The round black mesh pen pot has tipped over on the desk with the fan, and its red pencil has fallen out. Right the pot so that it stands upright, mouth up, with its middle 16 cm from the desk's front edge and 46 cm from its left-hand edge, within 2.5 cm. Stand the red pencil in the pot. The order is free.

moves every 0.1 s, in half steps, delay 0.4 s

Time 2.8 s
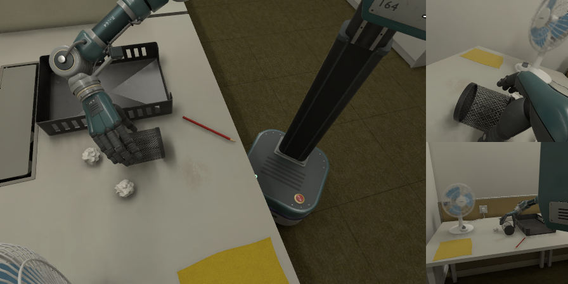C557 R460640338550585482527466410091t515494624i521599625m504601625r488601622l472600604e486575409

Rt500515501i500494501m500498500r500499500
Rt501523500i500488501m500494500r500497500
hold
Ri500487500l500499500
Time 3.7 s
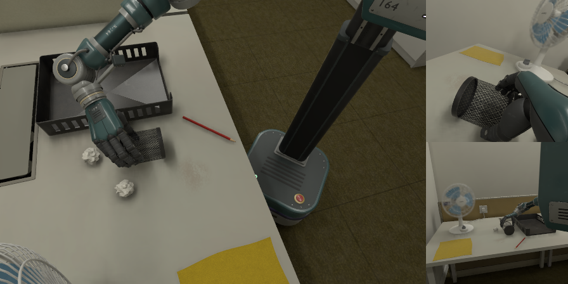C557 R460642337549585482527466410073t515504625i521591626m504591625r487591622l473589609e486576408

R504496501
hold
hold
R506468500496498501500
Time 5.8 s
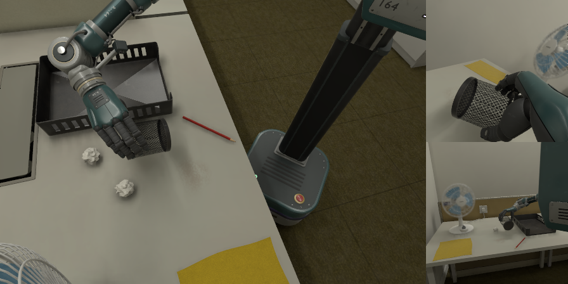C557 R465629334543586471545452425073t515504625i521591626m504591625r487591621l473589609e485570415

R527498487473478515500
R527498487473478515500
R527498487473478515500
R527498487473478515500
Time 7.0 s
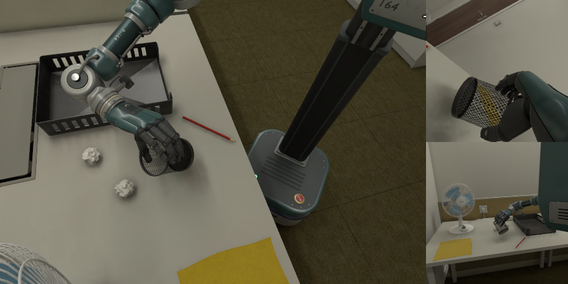C557 R480628323538572442585448491073t515504625i521591626m504591625r487591621l473589609e487577408

R525498486473478515500
R525498486473478515500
R527500485473478515500
R527500485473478515500
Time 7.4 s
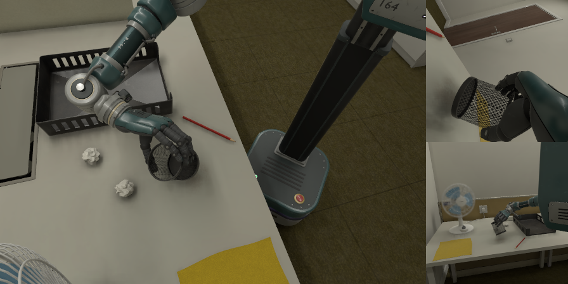C557 R486628319541562434590460518072t515504625i521591626m504591625r487591621l473589609e488579404

R525500486473480515500
R524498484473480515500
R524500484473478515500
R522504485475478514500t499521499i499488500r501496500
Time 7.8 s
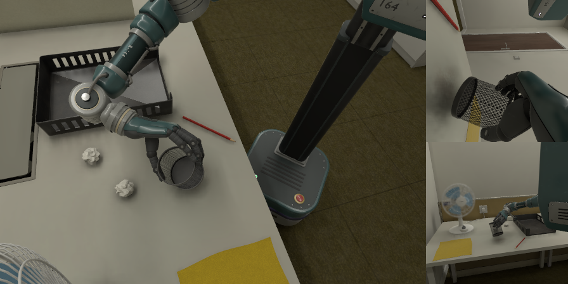C557 R490628316546554430589473537072t515504625i521591626m504591625r487591621l473589609e489580401

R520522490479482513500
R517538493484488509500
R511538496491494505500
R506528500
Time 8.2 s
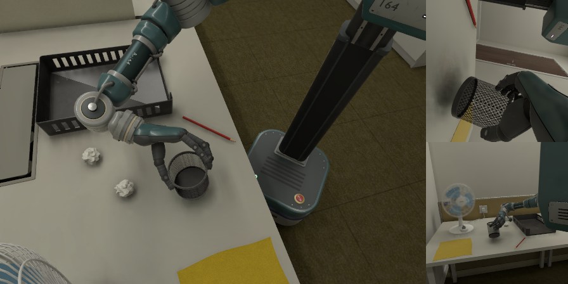C557 R495629312552545427584492554072t515504625i521591626m504591625r487591621l473589609e490582397

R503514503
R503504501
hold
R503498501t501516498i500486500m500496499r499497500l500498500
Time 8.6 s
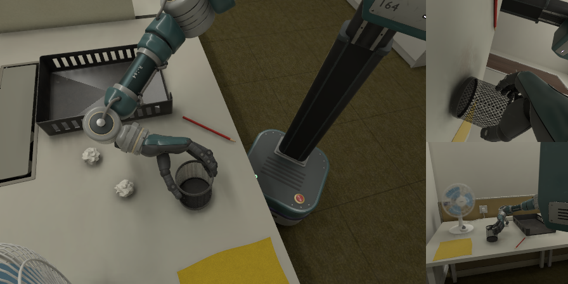C557 R497636311554542427580500559072t515504625i521591625m504591625r488591621l473589609e492585393

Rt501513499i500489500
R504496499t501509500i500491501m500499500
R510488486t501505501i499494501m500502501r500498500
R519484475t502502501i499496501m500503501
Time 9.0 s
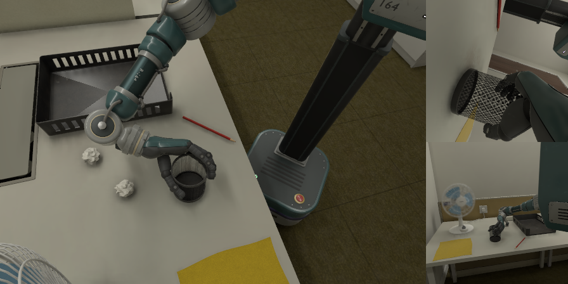C557 R497636311554542427580500559061t513511624i521589625m504586625r488586621l473588609e492585393

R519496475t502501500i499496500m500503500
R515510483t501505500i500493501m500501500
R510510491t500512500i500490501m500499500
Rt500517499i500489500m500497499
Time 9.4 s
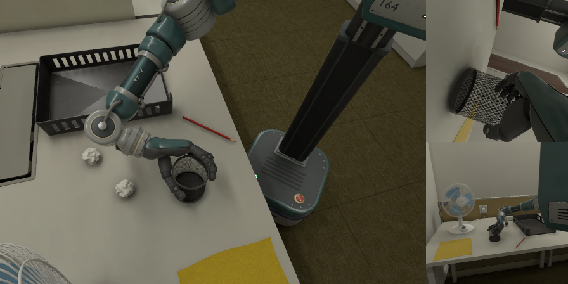C557 R498635308554542427581500559064t514509624i521589625m504586625r487584621l473587609e492585392

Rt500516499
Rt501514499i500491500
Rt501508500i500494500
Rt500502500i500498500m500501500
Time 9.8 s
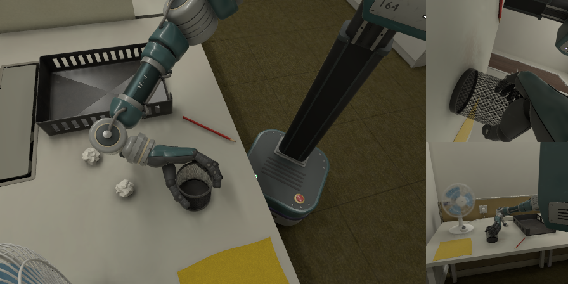C557 R500637306554542427581500559063t514509624i521588625m504586625r487583621l473587609e493586389

Rt500498500i500500501r500501500
Rt500498500i500501500m500502500r500502500l500502500
Rt500498500i500501500m500503500r500503500l500501500
Rt500498500i500501500m500504500r500503500l500502500
Rt500494500i500505500m500506500r500507500l500506498
Rt501487500i500510500m500510500r500512500l500510496
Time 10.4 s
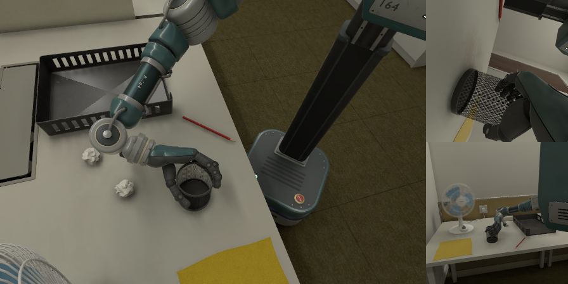C557 R500637306554542427581500559066t514508624i521590625m504586624r487585621l473588609e493586389

Rt501484500i500509501m500510501r500512500l500510496
Rt501491500i500506500r500508500
Rt500498500i499500500
Rt500504501i500497500
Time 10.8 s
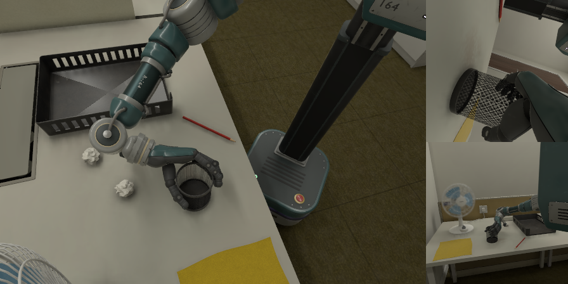C557 R500636306554542427581500559083t514498624i521598625m504595625r487595622l473596606e493586389

Rt500510503m500498500r500497500l500497502
Rt500519504i500496501m500496500
R501496504t500517503r500498500l500498501
R490484516t501504501i500498501m500501500r500501500l500502499
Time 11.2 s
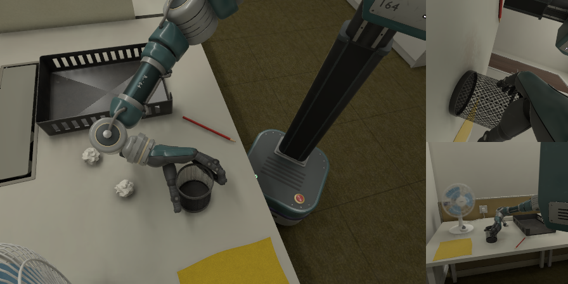C557 R500637306554542427581500559096t515489623i521601626m504599625r487600622l472600605e493586389

R480466529t500495498i500499500m500504500r500503500l500503498
R475444535t500493498i499500500m500505500r500504500l500503498
R477428534t500495499i499501500m500504500r500504500l500503498
R484426528t500495499i500504499m500506500r500506500
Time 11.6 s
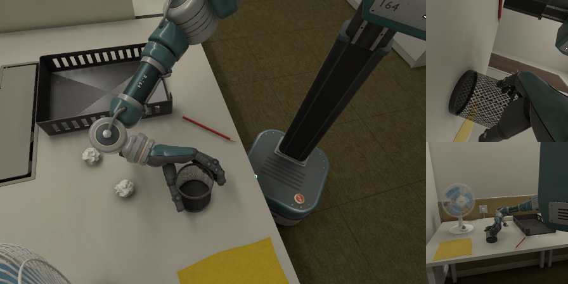C557 R499635307554542427580500559090t515495625i521602625m504596625r487597622l472598606e492585390

R490438520t500497499m500505500r500506500
R497464509t501500500i500503499m500504500r500504500
R501486502t500502501
hold
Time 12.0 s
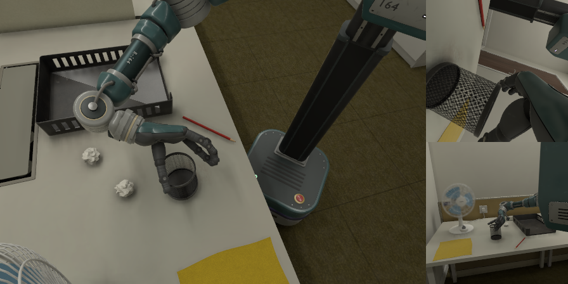C557 R494620314554542427581500559096t515486622i521603625m504604626r487604622l472602603e488579399

hold
hold
hold
R503500501
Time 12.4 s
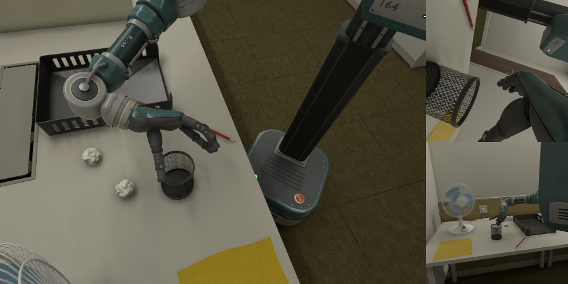C557 R493617315554542427581500559096t515487623i521605624m504606626r487607622l472602603e487577401

R503502501
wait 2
R503498501
hold
R492504509503500501500
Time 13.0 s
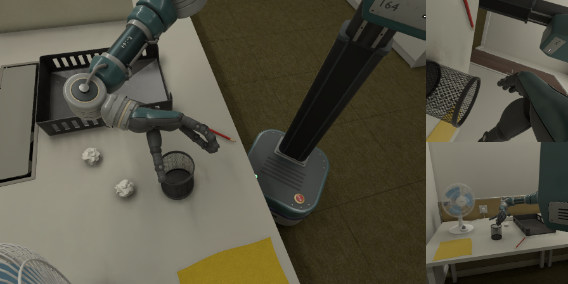C557 R493618315554542427580500559096t515487623i521605624m504606626r487607622l472602603e487577401

R474516519505502503500
R467530523506504505500
R472542519506506505500
R483548512
R495548504
R503544497501500502500
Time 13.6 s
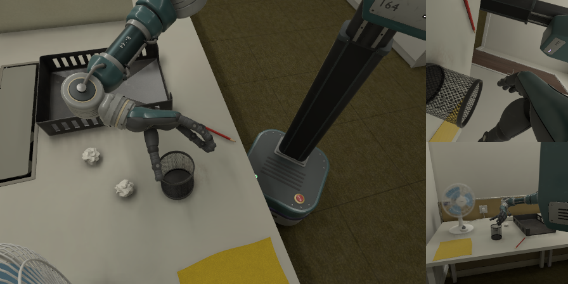C557 R488621318552545427581499558096t515487623i521605624m504606626r487607622l472602603e487577401

R505542496
R506530498
R504514501
hold
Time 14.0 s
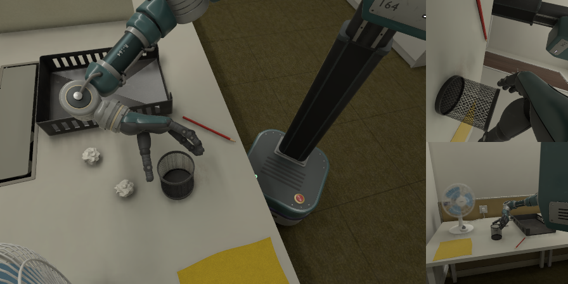C557 R486631319551546427582499557096t515487623i521605624m504606626r487607622l472602603e489580397

hold
Rt500510502i500495501m500495500r500494500l500485506
Rt500516502i500489501m500489500r500489500
Rt500515501i500487501m500489500r500489500
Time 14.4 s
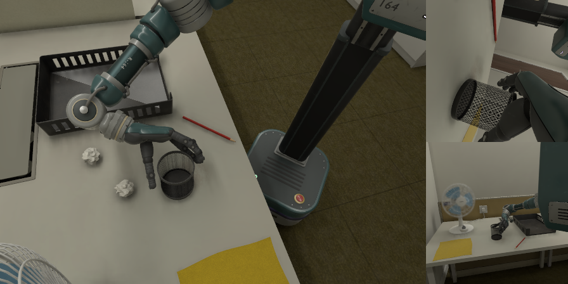C557 R486636318550547427582500557096t515487623i521605624m504606626r487607622l472602603e490582395

Rt500511500i501489500m500489500r500489500
Rt500497500i500490500m500488500r500489500
Rt500503500i500499500m500501500r500496500l500504499
Rt500515501i500498501m500502500r500501500
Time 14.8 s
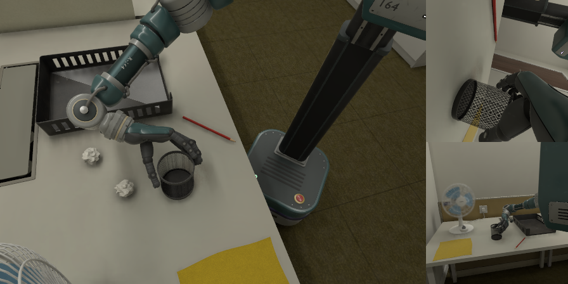C557 R486636318550547427582500557080t515501625i521595626m504597626r487597622l472588609e490582395

Rt501527500i500497501r500502500
Ri500492501m500496500r501497500
Rt501519499i500488501m500493500
Rm500492500
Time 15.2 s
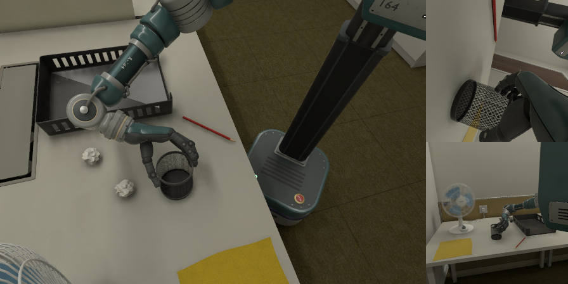C557 R486636318550547427582500557075t515502625i521591626m504593626r487591622l472590608e490582395

Rt500518499
hold
Ri499489500
hold
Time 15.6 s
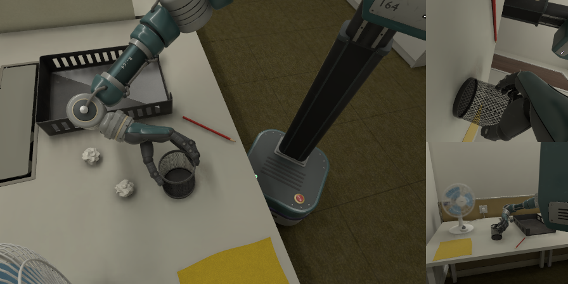C557 R486636318550547427582500557073t516505625i521593626m504594626r487593622l472591608e490582395

R511490496
R523474486
R538474475
R552490467
R547508470
R527520485
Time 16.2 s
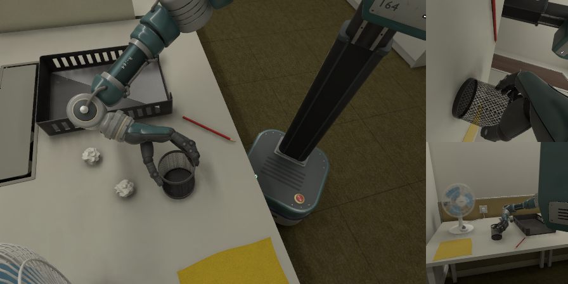C557 R488634317550547427582500557073t516505625i521592626m504593626r487592622l472591608e490582396

R510520497
R503512501
hold
R503500501
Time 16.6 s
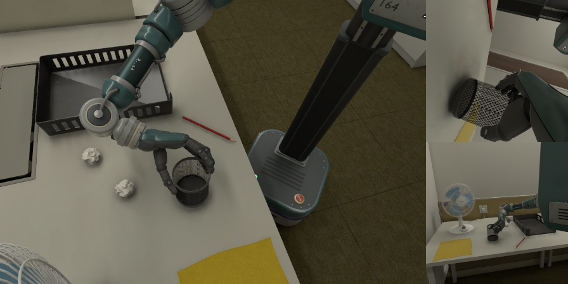C557 R496634311550547427582500557073t516505625i521592626m504593626r487592622l472591608e491583395

hold
Rt500510500i500495500m500497500r500498500
Rt500501500i500500501m500500501r500500501
Rt500499500i500501500m500501500r500501500l500501500
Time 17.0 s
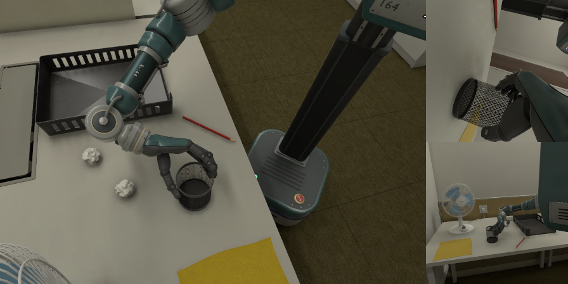C557 R496636311550547427582500557073t515505625i520592626m504593626r487592622l472591608e491584395

Rt500499500i500501500m500502500r500502500l500502500
Rt500498501i500502500m500502500r500502500l500502500
Rt500498500i500503500m500503500r500503500l500503499
Rt501493500i500505500m500504500r500506500l500506497
Rl500508496
Rt500494500l500506497
Rl500504498
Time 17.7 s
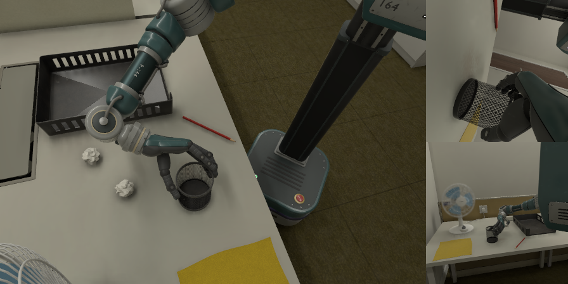C557 R496637311550547427582500557080t514501625i520596626m503596626r487595622l472593608e491584395

R497490509t500494498i501506498m501506499r501506500l499506497
R486476523t500494498m501507499r501507500l499506497
R479454534
R480432536i500502500
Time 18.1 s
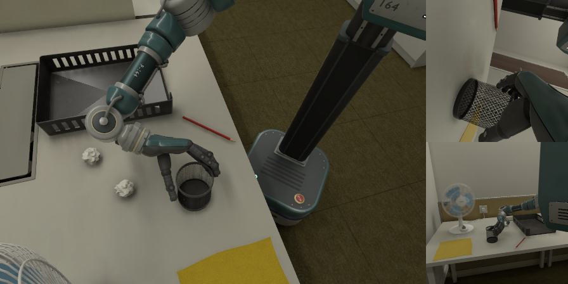C557 R496637311550547427582500557090t515494625i520599626m503599626r487600622l473599605e491584395

R482422531
R486428523
R492450515
R499476504
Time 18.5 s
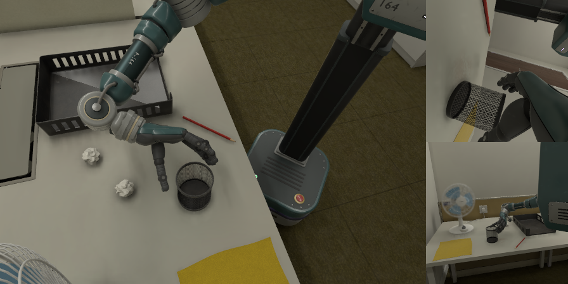C557 R492628317550547427582500557096t515488623i521606624m504606625r488607622l471604602e488580402

hold
hold
hold
R503498503
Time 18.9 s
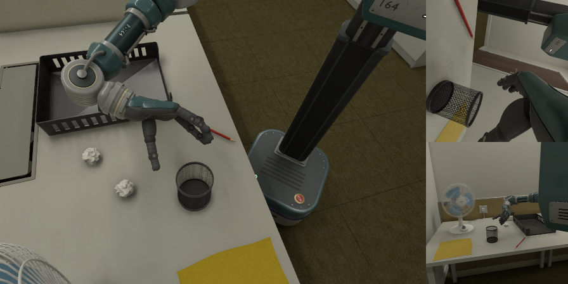C557 R490617320550547427582500557096t515488623i521606624m504606625r488607622l471604602e486575406

hold
hold
hold
hold
hold
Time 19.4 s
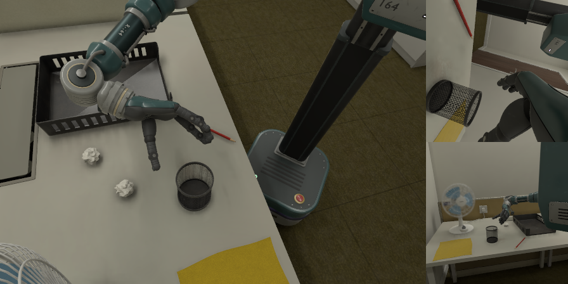C557 R490617320550547427582500557096t515488623i521606624m504606625r488607622l471604602e486575406

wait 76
Ri499500500m500495501r500499500
Ri497500500m500472497r500481501l501495503
Ri496500500m500446477r500448487l503467506
Ri495500500m501447459r502438462l507440489
Rm503468455r503456446l506442461
Rm502489471r502483461l504469453
hold
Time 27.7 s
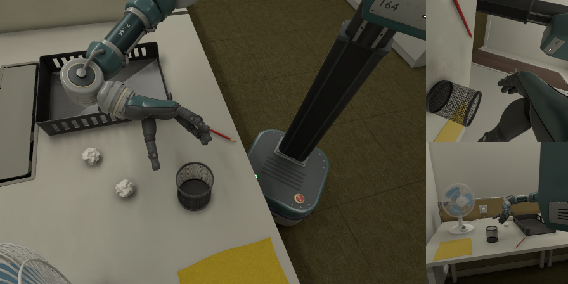C557 R490617320550547427582500557081t515488623i518605624m503563613r487569617l473584609e486575406

Rm500499496l500501491
Rr500501496l501500498
Rl501500498
hold
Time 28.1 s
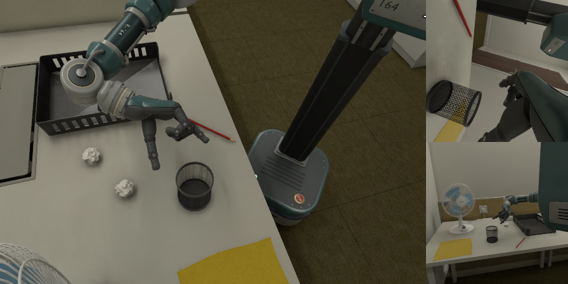C557 R490617320550547427582500557072t515488623i515606624m506544576r490539570l478538563e486575406

hold
R503500501501500502500t501502501i500497501
R509502508504498507500t501511502i500488502
R517504515511494513500t500515501i500483499
R525506526517490520500t500514499i500486496
R528508529522488524500t500509494i500489489
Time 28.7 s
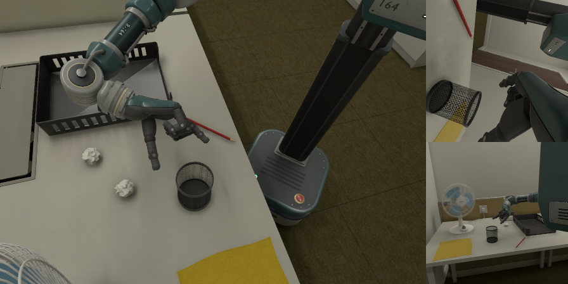C557 R490617321550547427582500557071t515488623i515605624m506543574r490540567l479539560e486575406

R530510530523488526500t500509488i501489484
R530510530523488526500t501510484i501489487
R531512532523488526500t500510487i501490493
R533516532525488526500t501512493i501490499
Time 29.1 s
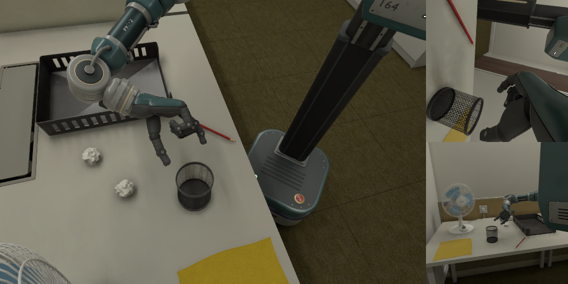C557 R494619326547562437578504562044t515505623i515586620m506543574r490540567l479539560e485571410

R532518530525488526500t501511498i501495500
R532520530523486526500t502510499i501495500
R533522532523486526500t500498499i500499499r500500499
R533524532523488526500t500500499i501495498m500500498r500500498l500501498
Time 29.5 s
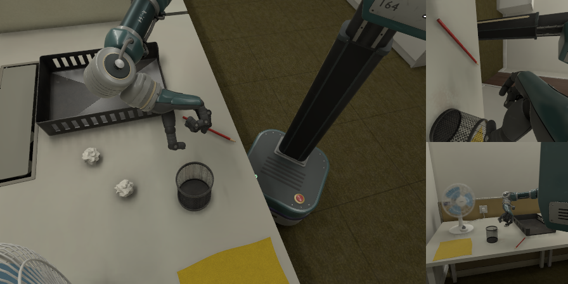C557 R500623333538579453571507570025t516518607i517572608m506543574r490540567l479539560e484568412

R533528532523488526500t499498500i500498500m500501500r500500499l500501500
R534530529525488526500t500503501m500500501
R534532529525488528500t501504500r500500501l500500501
R534534529524488528500t500502499i500498499m500500501
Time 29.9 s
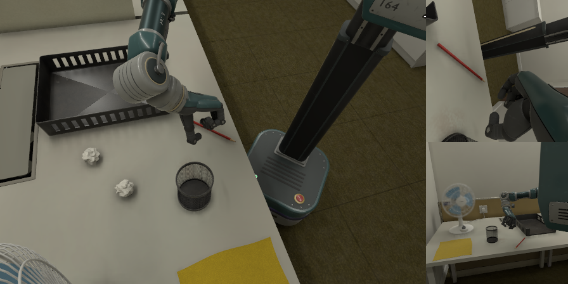C557 R505628339527591469564507577017t517524606i517568607m506543574r490540566l479539560e484568410

R535534531523488526500t500506498i501493498m500500497r500500498l500500498
R533534532522488524500t500499500i500499500m500501500r500500501l500499500
R529530526519490521500t500504499i500497499m500500499r500500499l500500499e507516470
R523522520516492516500t500499501i499504501m500500502r500500501l500500501
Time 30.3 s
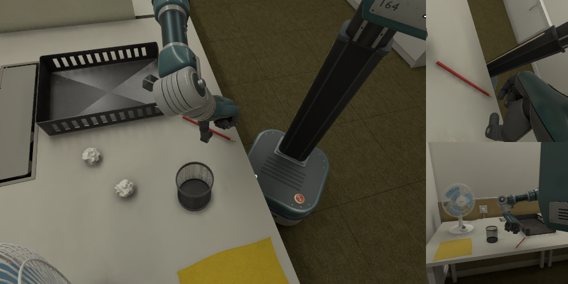C557 R511635346510599487555505583013t517526606i517566608m506543574r490540566l479539560e485571405

R514510510507496510500t500500501m500500501
hold
R503500501
hold
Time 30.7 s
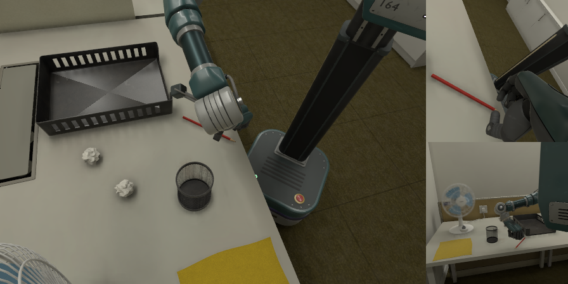C557 R517642353494600502548501588009t517529605i518563607m506544573r490540565l478539559e486575399

R502504499502500499500
R503528501
R501550502502498499500
R501550502
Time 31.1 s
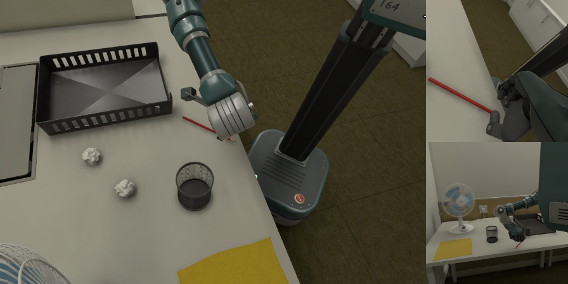C557 R517643354491599504547501588011t517528607i517566607m506544574r490540566l478539560e487576399

R503538501t500503500i500498500
R503522501t500505500i500495500
R503510501
Ri500495500
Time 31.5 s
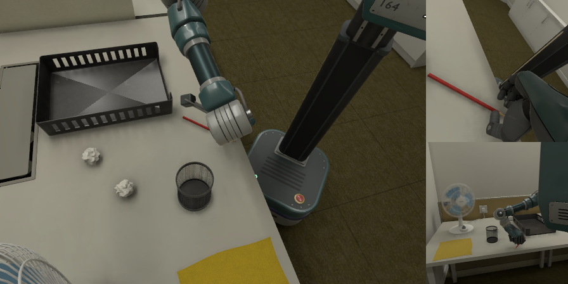C557 R517651354491599506546499589011t517528607i517566607m506544574r490540566l478539560e488579397

Ri500495500
Rt500501500
Rt500502500i500495500
Rt500503500i500496500
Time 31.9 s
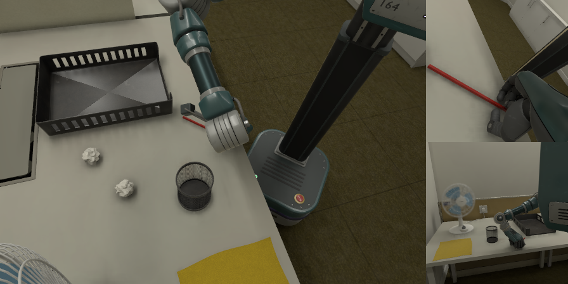C557 R517654354491599505546499589005t517532606i518562607m506543574r490540566l478539560e489580397

Ri500496501
Rt500503501i500496501
Rt500499500i500499500
Rt501501498i501498498m500500498r500500498l501500498
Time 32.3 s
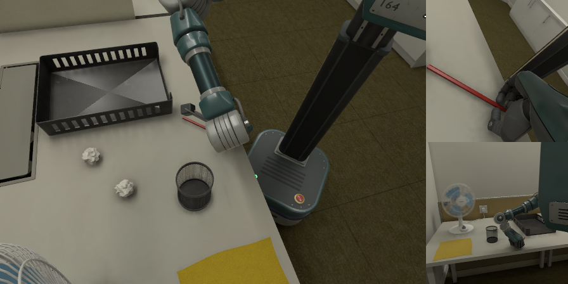C557 R517654354491599505546499589001t517534606i519557607m506543574r490540566l478539560e489580397

R500494500t501502498m500500497r500500497
R500482500t500503499i500497499m500500497l501500497
R503460501m500500497r500500497
R503440501497502499500m500500497r500500497l500500498
